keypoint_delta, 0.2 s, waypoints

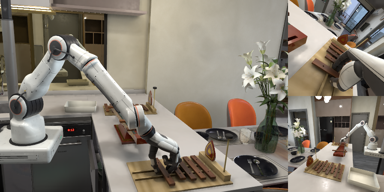R 111 556 945, 3 100 1, 96 -4 27, 34, tips 21 39 177, 34 94 178, 9 94 178, -14 57 94, -30 55 84. Base. Camera 589, 1 24 97, 100 -5 0

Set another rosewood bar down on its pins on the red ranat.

R500500500511500503489501497t501509500i500494500m500493500r500500500l500500500 B499500500
